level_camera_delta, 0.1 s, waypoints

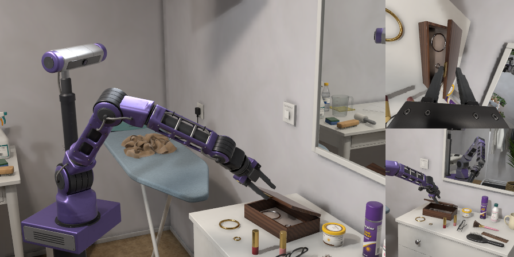R 230 611 1487, 62 70 35, 61 -71 35, 31. Camera 745, -1 26 97, 100 2 0

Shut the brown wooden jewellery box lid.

R486545492500500501500
